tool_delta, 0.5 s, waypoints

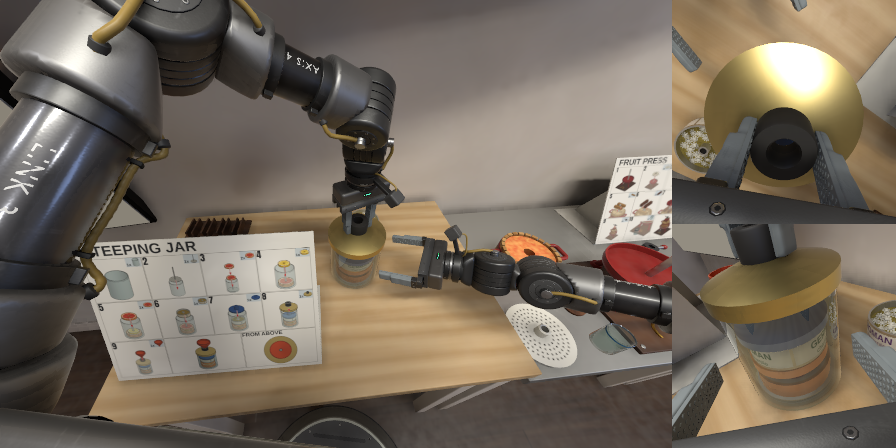R 136 467 352, -88 26 40, 41 0 91, 110. L 51 395 390, 0 100 0, -90 0 -43, 46. Base. Head 5 45. Camera 579, 0 71 70, 100 0 0

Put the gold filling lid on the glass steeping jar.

R500500500 L501500503500500526514 B500500500
